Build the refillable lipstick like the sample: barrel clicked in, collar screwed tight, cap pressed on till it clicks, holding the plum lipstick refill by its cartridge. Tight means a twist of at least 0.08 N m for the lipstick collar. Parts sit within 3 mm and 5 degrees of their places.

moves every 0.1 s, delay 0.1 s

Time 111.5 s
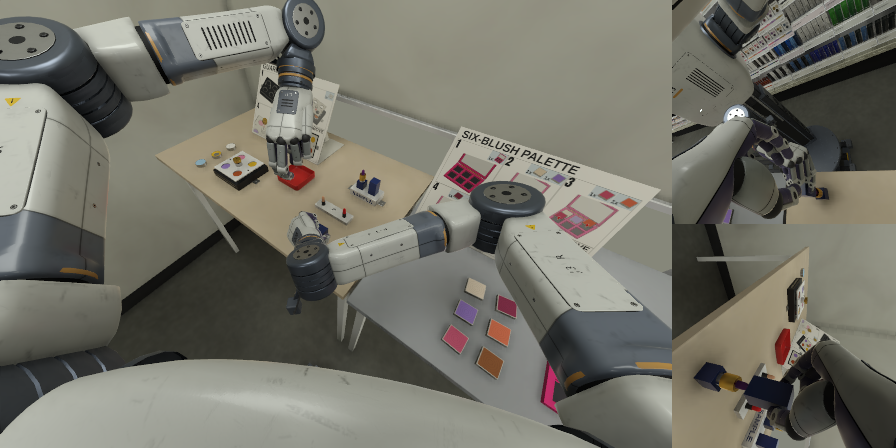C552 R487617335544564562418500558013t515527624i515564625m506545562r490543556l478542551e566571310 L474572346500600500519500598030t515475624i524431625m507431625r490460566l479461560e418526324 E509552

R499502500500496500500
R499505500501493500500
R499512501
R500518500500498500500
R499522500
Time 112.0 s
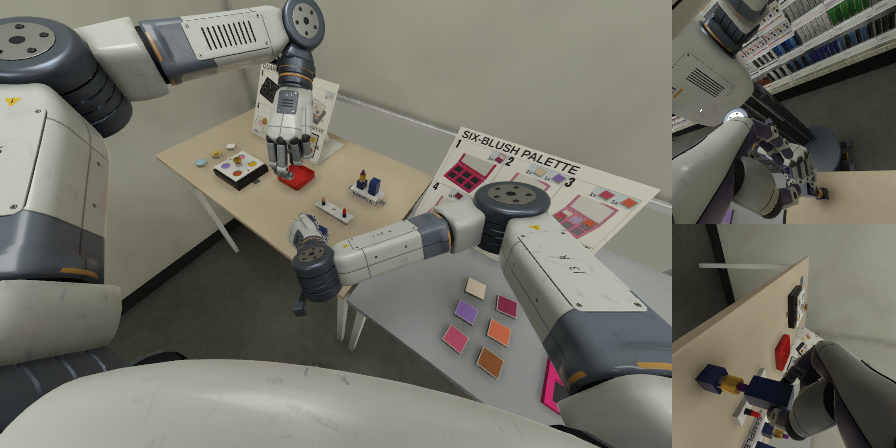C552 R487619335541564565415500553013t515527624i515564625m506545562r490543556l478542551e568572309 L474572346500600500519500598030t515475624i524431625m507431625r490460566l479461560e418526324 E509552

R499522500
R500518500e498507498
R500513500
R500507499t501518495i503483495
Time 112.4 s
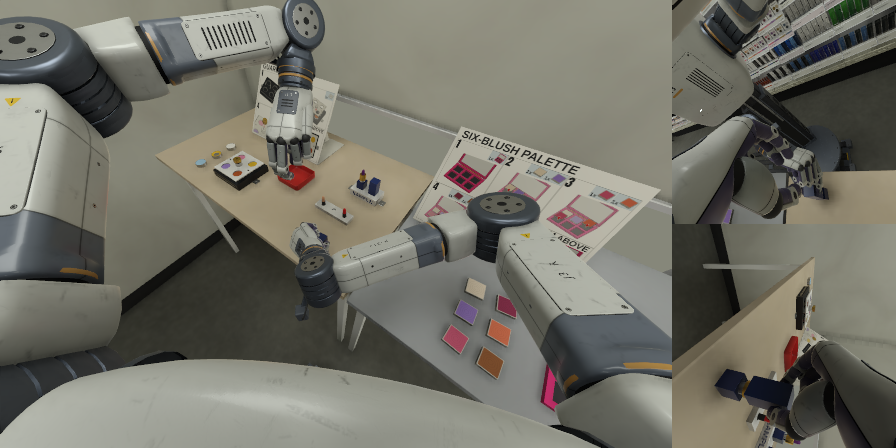C552 R487627335541564565415501553013t515527624i515564625m506545562r490543556l478542551e567576308 L474572346500600500519500598030t515475624i524431625m507431625r490460566l479461560e418526324 E509552

hold
hold
hold
R500500501498501501500t501520493i503480493
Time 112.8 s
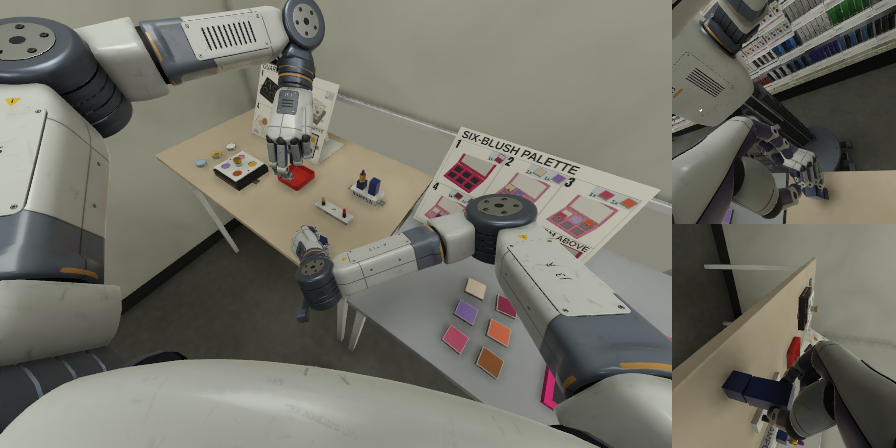C552 R487629335541564565415500553013t515527624i516564626m506545562r490543556l478542551e567577308 L474572346500600500519500598030t515475624i524431625m507431625r490460566l479461560e418526324 E509552

R500500502497501502500t502521493
R500503501
R500506500
R500509500
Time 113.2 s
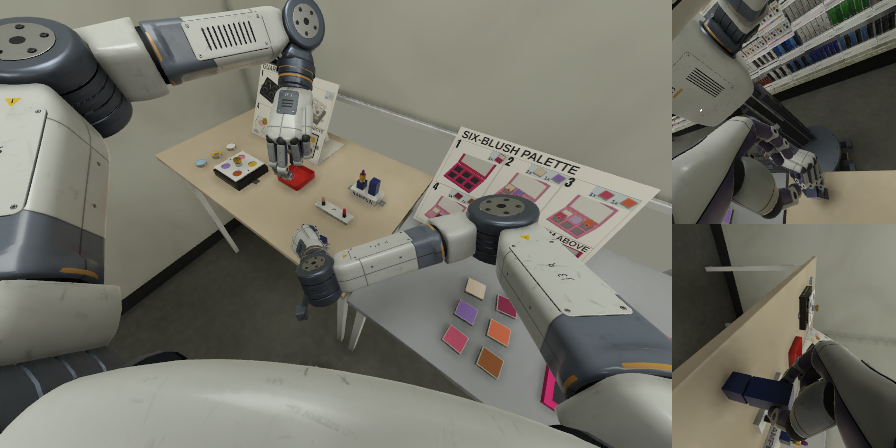C552 R487629335540566563415500553012t515527624i516564626m506545562r490543556l478542551e568577308 L474572346500600500519500598030t515475624i524431625m507431625r490460566l479461560e418526324 E509552

R500510500
hold
L500501501
Rt507521494
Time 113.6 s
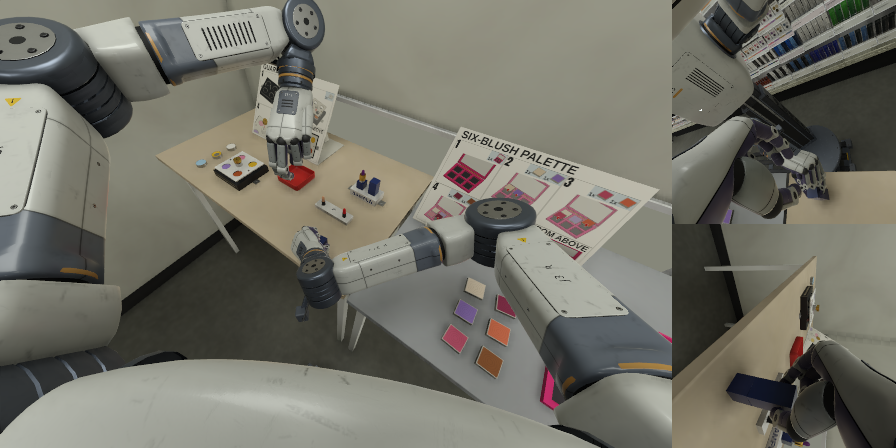C552 R486631336540566564415500553012t511527624i515564626m506545562r490543556l478542551e567579308 L474572346500600500519500598030t515475624i524431625m507431625r490460566l479461560e418526325 E509552

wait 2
R501503500
R502501499500500500500t506516496i502485495
Rt502505499i501495499
Rt499499500i500501500
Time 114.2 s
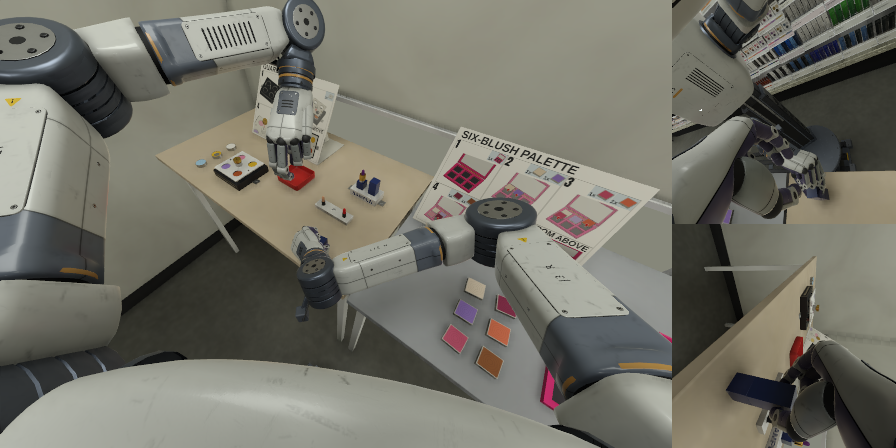C552 R487630335540566564415499553013t513527624i515564626m506545562r490543556l478542551e567578308 L474572346500600500519500598030t515475624i524431625m507431625r490460566l479461560e418526324 E509552

Rt499497500i500503500
Rt499495500i500504500
Rt501491500i500509499m500499505r500498504l500498504
Rt502495500m500498507r500499503l500499503
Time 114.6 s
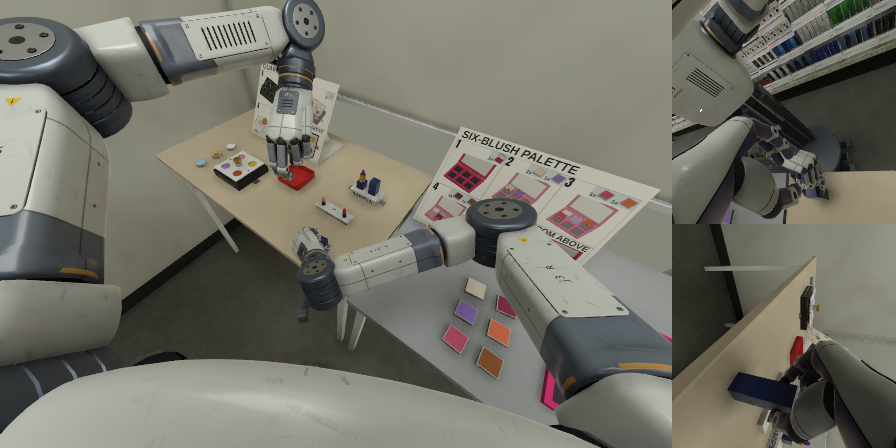C552 R487631335540566564415499553017t512524624i515568626m506545562r490543556l478542551e568579307 L474572346500600500519500598030t515475624i524431625m507431625r490460566l479461560e418526324 E509552

Rt503497501i500504500m500499508r500498507l501498506
R499498499t502498500i500502500m500500506r500499504l501500503
R496493494m500500505r500500504l500500503
R492487488t501499500r500500502l500500502
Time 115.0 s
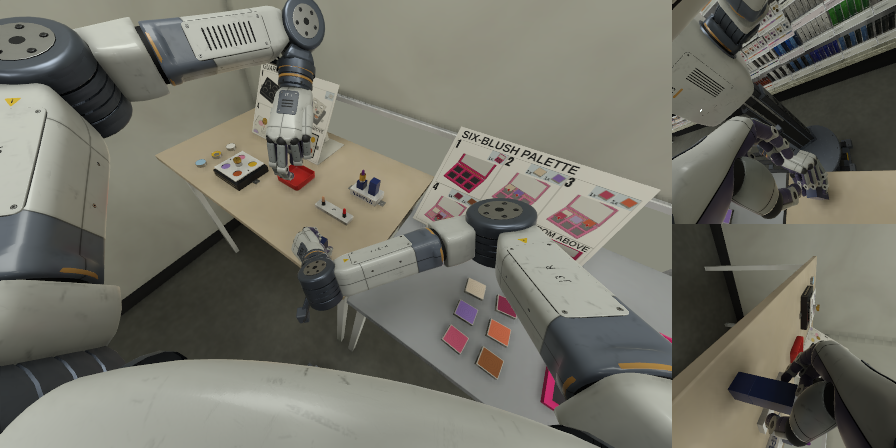C552 R487631335540566564415500553026t514518624i515575625m506543571r490541562l479540556e568579307 L474572346500600500519500598030t515475624i524431625m507431625r490460566l479461560e418526324 E509552

R489481483r500500502e486493504
R488476481
R490468485r500500501l500500501
R493462489r500499501
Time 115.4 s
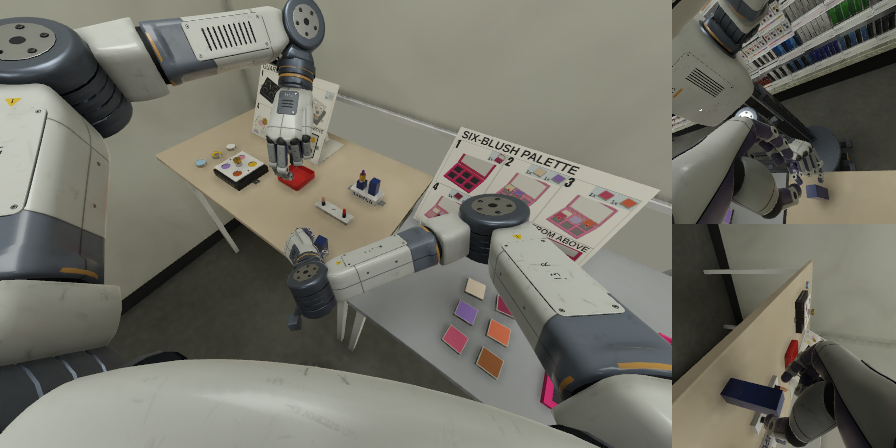C552 R483624329540566564415499553027t515517624i515576625m506543574r490541564l478540558e563577309 L474573346500600500519500598030t515475624i524431625m507431625r490460566l479461560e418526324 E509552

R496466493
R497474495r500499501
R499486497l501499501e496490503
Re498493502
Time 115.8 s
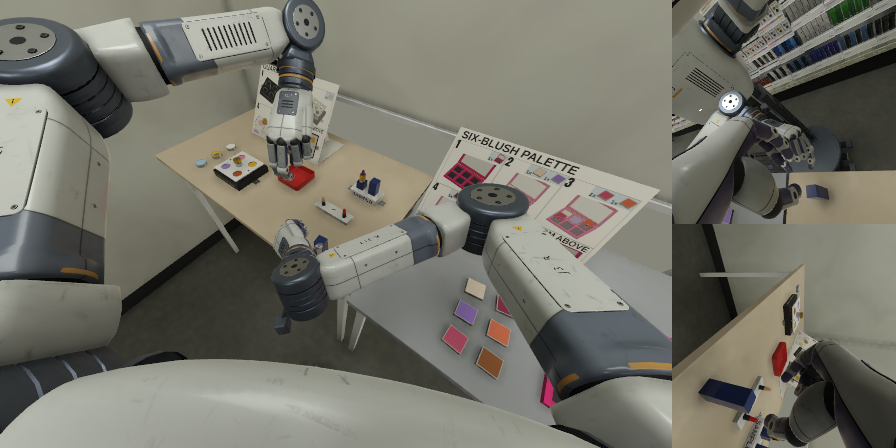C552 R481611326540566564415499553027t515517624i515576625m506543574r490540566l478540559e560572310 L474573346500600500519500598030t515475624i524431625m507431625r490460566l479461560e418526324 E509552

R500499500
hold
hold
hold
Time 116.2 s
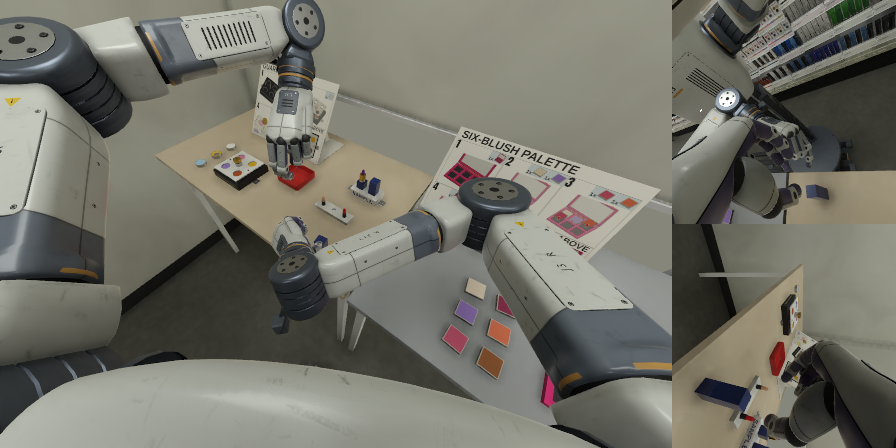C552 R481610325540566564415499553027t515517624i515576625m506543574r490540566l479539560e560570311 L474572346500600500519500598030t515475624i524431625m507431625r490460566l479461560e418526324 E509552

hold
hold
hold
hold
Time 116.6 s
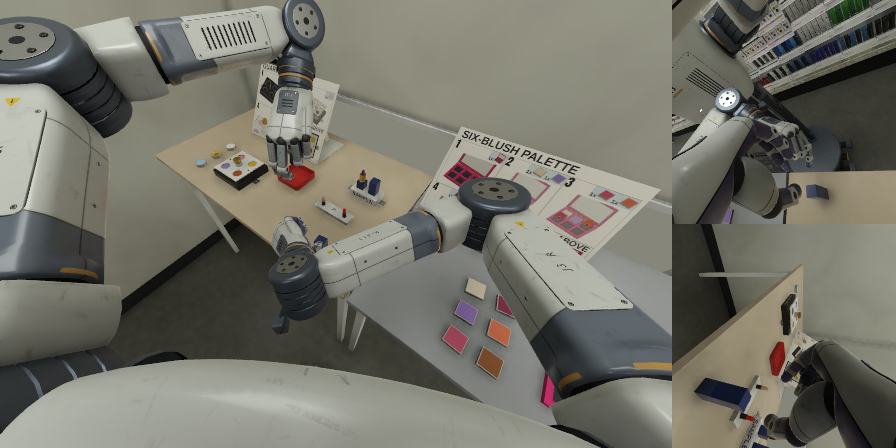C552 R481610325540566564415499553027t515517624i515576625m506543574r490540566l479539560e560570311 L474572346500600500519500598030t515475624i524431625m507431625r490460566l479461560e418526324 E509552

hold
hold
hold
hold
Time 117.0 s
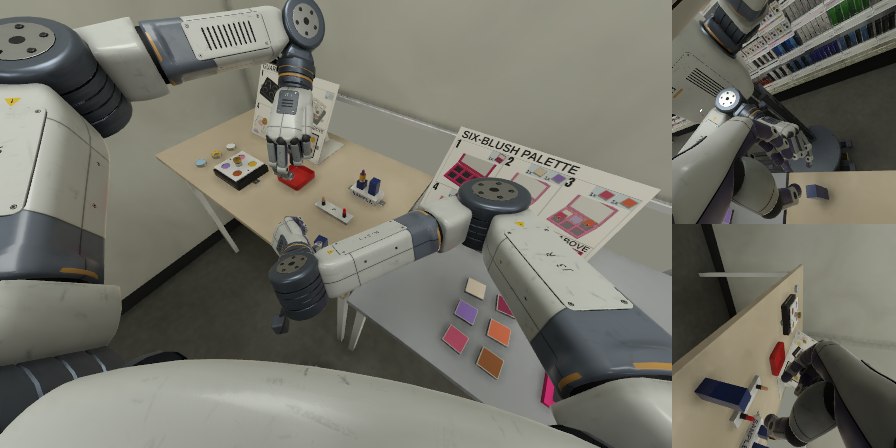C552 R481610325540566564415499553027t515517624i515576625m506543574r490540566l479539560e560570311 L474572346500600500519500598030t515475624i524431625m507431625r490460566l479461560e418526324 E509552

done
